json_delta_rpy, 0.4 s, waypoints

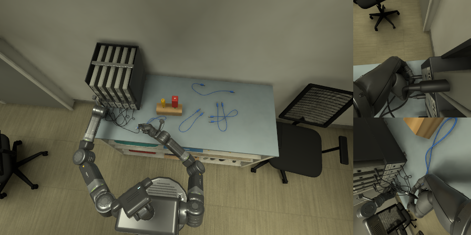R 544 179 105, 6 100 4, 58 0 -82, 0, tips 18 36 106, 19 55 108, 7 45 63, -10 42 56, -22 42 51. L 676 454 18, 52 -31 -80, 23 -85 48, 0, tips 15 -37 104, 19 -52 108, 6 -45 62, -10 -43 56, -22 -42 51. Base. Camera 157 -118 1354, 35 3 -93, 9 -100 1

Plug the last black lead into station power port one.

{"right": {"position": {"x": 0.5, "y": -0.1, "z": -0.2}, "thumb": {"thumb_x": 1.6, "thumb_y": 12.0, "thumb_z": -6.4}, "index": {"index_x": 2.8, "index_y": -11.5, "index_z": -7.6}, "middle": {"middle_x": 0.0, "middle_y": 0.1, "middle_z": 0.0}, "ring": {"ring_x": -0.1, "ring_y": 0.2, "ring_z": -0.1}, "little": {"little_x": 0.5, "little_y": -0.4, "little_z": 0.3}}, "left": {"position": {"x": 7.3, "y": -3.7, "z": 1.9}, "rotation": {"roll": -0.1, "pitch": -0.2, "yaw": -0.2}, "thumb": {"thumb_x": 3.8, "thumb_y": -10.3, "thumb_z": -4.3}, "index": {"index_x": 2.2, "index_y": 12.0, "index_z": -7.5}, "middle": {"middle_x": 0.0, "middle_y": -0.1, "middle_z": 0.0}, "ring": {"ring_x": -0.3, "ring_y": -0.4, "ring_z": 0.4}, "little": {"little_x": 0.4, "little_y": 0.0, "little_z": 0.1}}, "base": {"forward": 0.2, "left": 0.0, "turn_left": 0.0}}
